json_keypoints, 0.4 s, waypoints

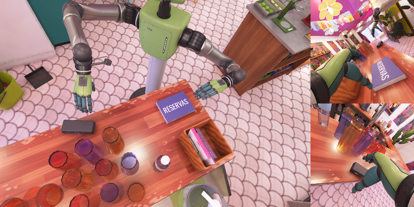R 665 -79 172, 7 4 -100, 90 43 8, 96, tips 15 -12 123, 21 106 124, 4 106 125, -13 107 122, -28 104 102. L 348 381 134, 51 -39 -76, -61 46 -65, 96, tips 15 11 123, 21 -101 125, 4 -101 125, -12 -102 122, -28 -101 104. Camera 907 285 923, -44 -11 -89, -43 89 11
{"right": {"points": [655.8, -83.7, 291.3, 612.5, -104.4, 166.9, 716.7, -54.4, 176.4], "thumb": [14.9, -12.1, 123.1], "index": [21.1, 105.7, 124.2], "middle": [3.9, 106.3, 125.3], "ring": [-12.5, 106.7, 121.6], "little": [-28.1, 104.4, 102.2]}, "left": {"points": [286.2, 427.8, 225.3, 312.6, 407.8, 96.2, 383.2, 354.3, 171.0], "thumb": [15.2, 11.0, 123.1], "index": [21.1, -101.1, 125.4], "middle": [3.8, -101.0, 125.0], "ring": [-12.1, -101.6, 121.9], "little": [-28.3, -100.7, 104.3]}}

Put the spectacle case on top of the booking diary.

{"right": {"points": [718.0, -104.2, 234.1, 677.4, -123.3, 108.6, 781.9, -74.4, 120.9], "thumb": [14.9, -12.0, 123.1]}, "left": {"points": [323.5, 475.4, 291.0, 345.6, 459.5, 160.8, 417.9, 404.0, 230.3], "thumb": [15.4, 8.1, 124.6], "index": [21.1, -101.2, 125.4], "middle": [3.8, -101.5, 125.8], "ring": [-12.0, -101.8, 121.9], "little": [-28.3, -101.1, 104.4]}}
